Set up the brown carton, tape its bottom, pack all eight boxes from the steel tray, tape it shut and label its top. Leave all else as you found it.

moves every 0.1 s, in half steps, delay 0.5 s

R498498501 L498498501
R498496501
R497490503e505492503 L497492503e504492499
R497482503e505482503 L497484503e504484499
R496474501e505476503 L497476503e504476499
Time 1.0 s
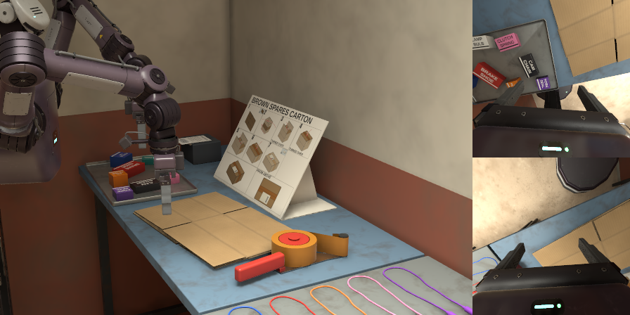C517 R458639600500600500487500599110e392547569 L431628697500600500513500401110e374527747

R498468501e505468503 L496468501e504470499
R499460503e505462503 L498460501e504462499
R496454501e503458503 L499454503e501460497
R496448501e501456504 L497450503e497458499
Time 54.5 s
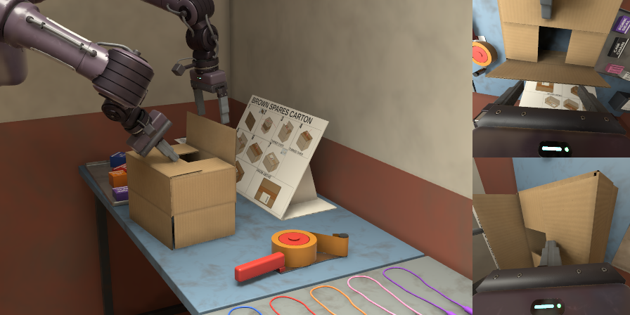C517 R460623642556574537438567459000e447552540 L484603664508600506444500583110e415510694

L457574472
L468570479
L479558486
R496492495
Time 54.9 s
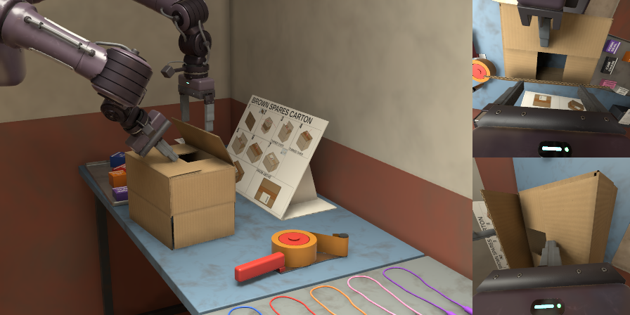C517 R460623642556574537438567459000e447552541 L472607656499600502444498583110e416511693

R494472494 L495488497
R486454488 L506458504
R476446483 L516446512
R467446477 L522442516
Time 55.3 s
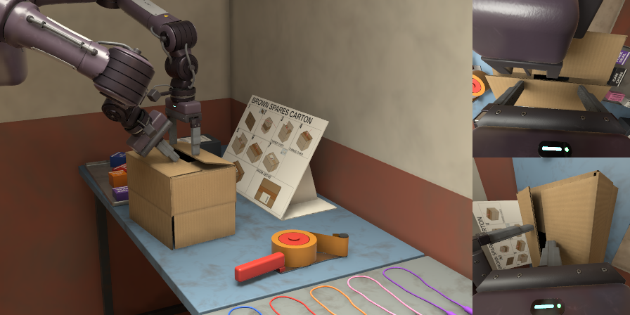C517 R460623642556574537438567459000e447552541 L465621652500600500445500583110e415518695

R460444473 L527440519
R462448474 L524444517
R468458479 L514452512e501472491
R479472486 L506468506
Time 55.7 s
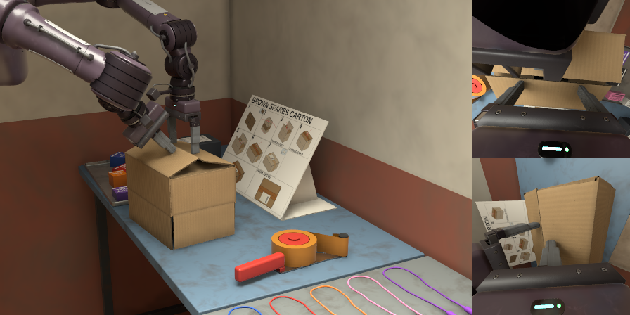C517 R458616640556574537438567459000e446553539 L465618652500600500445500584110e414518696

R489488493
R497498497
hold
hold
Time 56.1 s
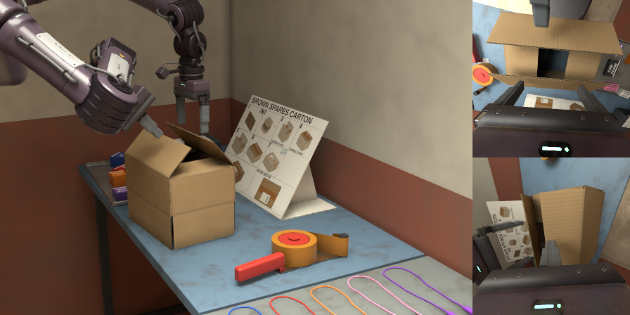C517 R451605635556574537438567459000e439563536 L471605656500600500445500584110e414512696

L497498499
R495496497
R494496496 L495496497
R495496497
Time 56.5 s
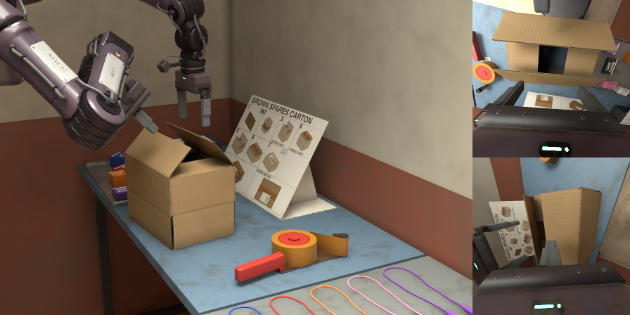C517 R449602634556574537438567459000e432571539 L472603656500600500445500584110e414509696

hold
hold
hold
R502502480496498501500e502492474
